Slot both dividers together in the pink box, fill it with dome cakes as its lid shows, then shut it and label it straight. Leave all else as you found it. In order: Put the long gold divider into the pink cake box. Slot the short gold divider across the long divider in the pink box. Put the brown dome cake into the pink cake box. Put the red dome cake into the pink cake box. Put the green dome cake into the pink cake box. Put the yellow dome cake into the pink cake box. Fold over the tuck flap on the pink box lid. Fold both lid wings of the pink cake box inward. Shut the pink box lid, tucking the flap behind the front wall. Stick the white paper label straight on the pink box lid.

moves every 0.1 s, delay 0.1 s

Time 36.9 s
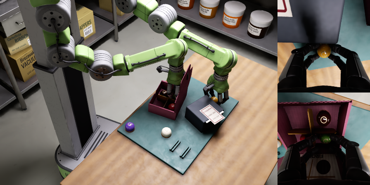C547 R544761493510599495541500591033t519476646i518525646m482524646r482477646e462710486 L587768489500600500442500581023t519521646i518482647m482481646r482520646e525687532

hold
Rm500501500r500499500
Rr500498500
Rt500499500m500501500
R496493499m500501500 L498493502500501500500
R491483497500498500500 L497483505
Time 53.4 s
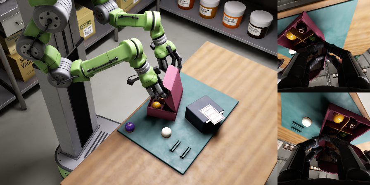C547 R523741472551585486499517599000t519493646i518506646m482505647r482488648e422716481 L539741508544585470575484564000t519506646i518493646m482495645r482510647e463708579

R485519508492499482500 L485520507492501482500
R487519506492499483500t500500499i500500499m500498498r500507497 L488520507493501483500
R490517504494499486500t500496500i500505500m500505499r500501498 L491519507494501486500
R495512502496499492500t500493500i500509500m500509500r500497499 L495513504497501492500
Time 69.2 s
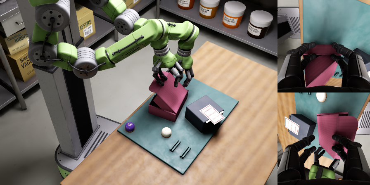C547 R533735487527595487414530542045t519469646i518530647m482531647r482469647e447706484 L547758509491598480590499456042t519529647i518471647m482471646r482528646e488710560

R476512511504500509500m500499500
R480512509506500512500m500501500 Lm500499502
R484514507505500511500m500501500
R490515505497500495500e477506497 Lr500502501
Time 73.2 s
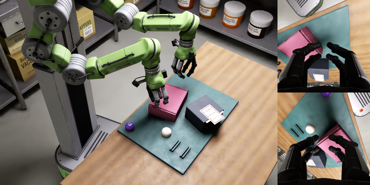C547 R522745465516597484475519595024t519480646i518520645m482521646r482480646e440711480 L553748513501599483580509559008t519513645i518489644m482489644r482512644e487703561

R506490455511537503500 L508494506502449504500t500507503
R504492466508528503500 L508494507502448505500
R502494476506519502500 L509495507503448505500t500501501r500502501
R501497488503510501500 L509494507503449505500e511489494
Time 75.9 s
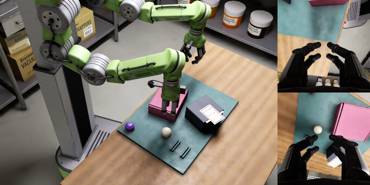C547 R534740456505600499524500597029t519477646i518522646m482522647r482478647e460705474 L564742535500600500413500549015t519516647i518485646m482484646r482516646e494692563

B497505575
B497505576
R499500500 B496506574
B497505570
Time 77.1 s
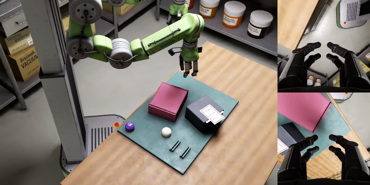C547 R556740508505600501484500599029t519477646i518522646m482522647r482478647e481705497 L551742593500600499401500510015t519516647i518485646m482484646r482516646e475692592

B501499510
B501499512
B501499514
B501499515
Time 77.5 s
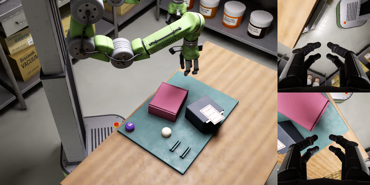C547 R557740511505600501481500598029t519477646i518522646m482522647r482478647e482705498 L550742596500600499400500507015t519516647i518485646m482484646r482516646e474692592

B502499517
B502499518
B502499518
B501499517
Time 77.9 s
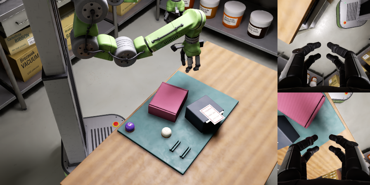C547 R559740517505600501476500597029t519477646i518522646m482522647r482478647e485705500 L548742601500600499400500502015t519516647i518485646m482484646r482516646e472692594

B501499517
B501499516
B502499515
B502499514
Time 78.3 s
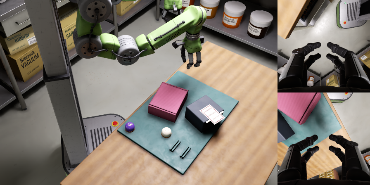C547 R560740523505600502472500596029t519477646i518522646m482522647r482478647e487705502 L545742607500600499400500498015t519516647i518485646m482484646r482516646e470692596

B501499512
B501499510
B500500507
B500500505
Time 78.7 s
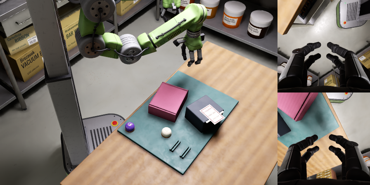C547 R562740527505600502468500595029t519477646i518522646m482522647r482478647e489705504 L544742610500600499400500494015t519516647i518485646m482484646r482516646e468692597

hold
hold
hold
B501500501
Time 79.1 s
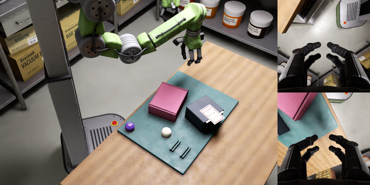C547 R561740528505600502468500595029t519477646i518522646m482522647r482478647e490705504 L543742611500600499400500494015t519516647i518485646m482484646r482516646e468692597

B501500502
B500500503
B500500504
B500500504
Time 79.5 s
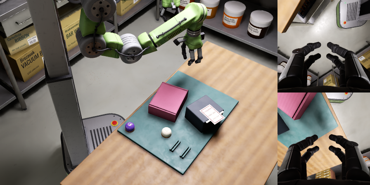C547 R562740529505600502467500595029t519477646i518522646m482522647r482478647e490705505 L543742611500600499400500493015t519516647i518485646m482484646r482516646e468692597

B501499504
B500499505
B501500506
B500500506
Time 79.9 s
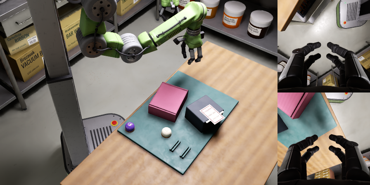C547 R562740530505600502466500594029t519477646i518522646m482522647r482478647e491705505 L542742613500600499400500492015t519516647i518485646m482484646r482516646e467692598

B501500507
B501499507
B501499508
B500499508
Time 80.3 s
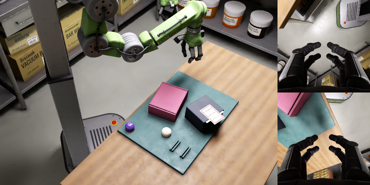C547 R562740533505600502464500593029t519477646i518522646m482522647r482478647e492705506 L541742615500600499401500490015t519516647i518485646m482484646r482516646e466692598

B500500508
B501500508
B501500509
B501499509
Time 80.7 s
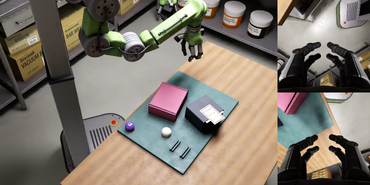C547 R563740536505600502462500593029t519477646i518522646m482522647r482478647e493705508 L539742617500600499401500487015t519516647i518485646m482484646r482516646e465692599

B501499509
B501499509
B501500510
B501499510
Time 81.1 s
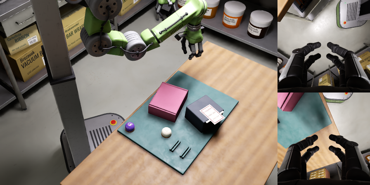C547 R563740539504600502460500591029t519477646i518522646m482522647r482478647e494705509 L538742620500600499401500485015t519516647i518485646m482484646r482516646e464692599

B501499509
B500499509
B500500509
B501500509
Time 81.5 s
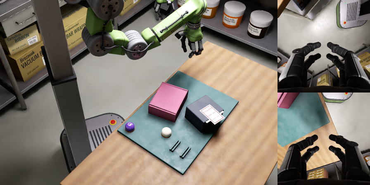C547 R564740542504600502457500590029t519477646i518522646m482522647r482478647e495705511 L536742623500600499402500482015t519516647i518485646m482484646r482516646e463692600

B501500509
B501499509
B501499509
B501499508
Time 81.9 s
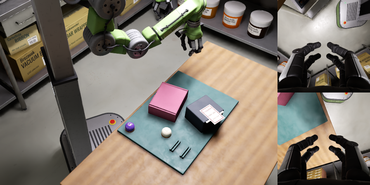C547 R564740546504600502455500589029t519477646i518522646m482522647r482478647e496705512 L534742625500600499402500480015t519516647i518485646m482484646r482516646e462692601

B501500508
B501500508
B500500507
B500499507
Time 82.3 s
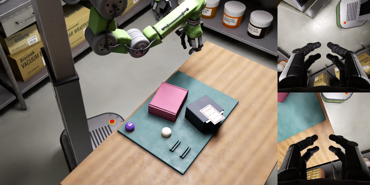C547 R564740549504600503453500588029t519477646i518522646m482522647r482478647e497705514 L532742627500600499403500477015t519516647i518485646m482484646r482516646e461692601

B500499506
B501499506
B501500505
B501500505
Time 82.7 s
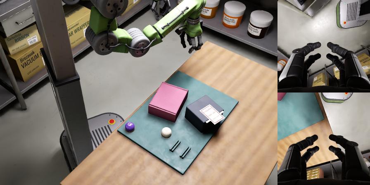C547 R564740551504600503451500587029t519477646i518522646m482522647r482478647e498705514 L531742629500600499403500476015t519516647i518485646m482484646r482516646e460692602

B500500504
B500500503
B500500503
hold
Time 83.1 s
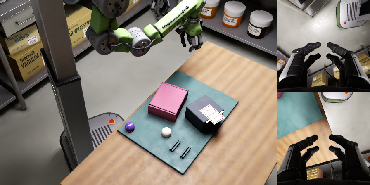C547 R564740552504600503450500587029t519477646i518522646m482522647r482478647e498705515 L530742630500600499403500475015t519516647i518485646m482484646r482516646e459692602

B500500502
hold
B500500502
B501499511
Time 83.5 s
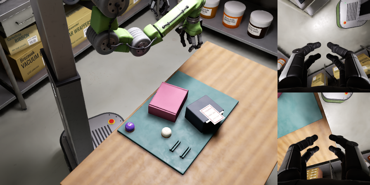C547 R564740553504600503450500586029t519477646i518522646m482522647r482478647e498705516 L530742630500600499403500474015t519516647i518485646m482484646r482516646e459692602

B503498528
B504497544
B505497551
B504497545
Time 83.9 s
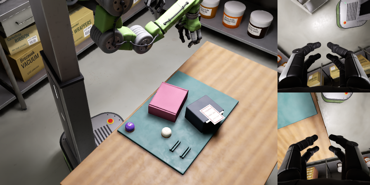C547 R564740564504600503442500582029t519477646i518522646m482522647r482478647e501705520 L523742638500600500406500466015t519516647i518485646m482484646r482516646e455692604

B503498529
hold
hold
hold
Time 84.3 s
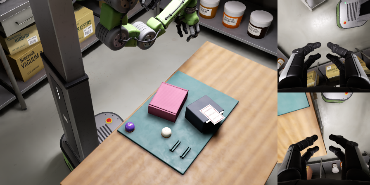C547 R563740573504600503437500577029t519477646i518522646m482522647r482478647e504705526 L517742644500600499409500459015t519516647i518485646m482484646r482516646e451692605

hold
hold
hold
R501500491499506501500
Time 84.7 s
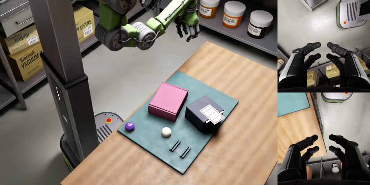C547 R563740572504600503437500578029t519477646i518522646m482522647r482478647e504705526 L517742644500600500409500459015t519516647i518485646m482484646r482516646e451692605

R503500480498514503500
R507500466497524505500
R510500455496532507500
R512501444495540509500
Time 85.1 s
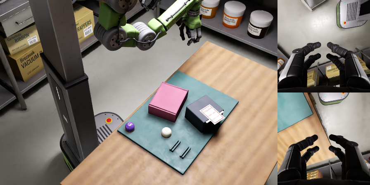C547 R565740563499600500458500591029t519477646i518522646m482522647r482478647e504704524 L517742644500600499409500459015t519516647i518485646m482484646r482516646e451692605

R514502436494545510500
R515502432493548510500
R515502432492549510500
R515501432492549510500
